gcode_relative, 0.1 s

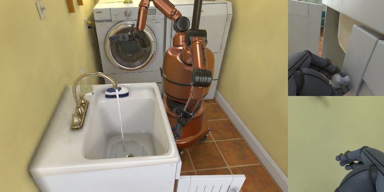R 544 -85 1070, 51 86 7, 86 -50 -11, 81, tips 13 -10 103, 18 89 104, 3 90 105, -11 90 102. L 258 512 630, 85 7 -52, 8 -100 0, 9, tips 13 -31 104, 18 -51 105, 3 -54 105, -11 -48 102. Camera 456 1294 1483, -7 -82 -56, -99 10 -2

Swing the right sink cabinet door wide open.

T2 G91 G1 X-5.5 Y-0.2 Z-0.1 A0.0 B0.0 C0.0 S0.0
T2 M100 (thumb) 0.5 -1.1 0.2
T2 M100 (index) -0.8 1.4 0.1
T2 M100 (ring) 0.0 1.6 -0.1
